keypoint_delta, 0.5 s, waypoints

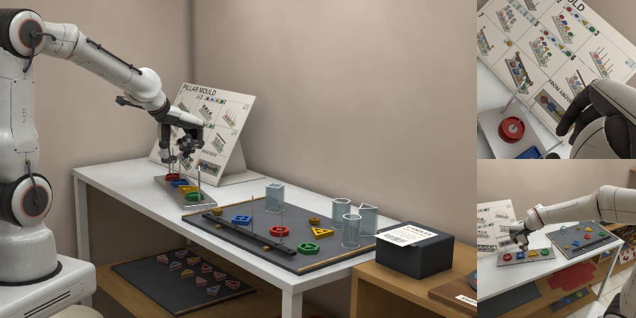R -168 462 1862, 8 99 10, 62 -13 78, 15, tips 24 41 154, 24 93 157, 9 62 105, -14 57 94, -31 56 82. Base. Camera 1350, 0 24 97, 100 0 0

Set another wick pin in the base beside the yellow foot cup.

R502473496497501496503499503t500500500i501500500m500500500r500500500l501500502 B500499500
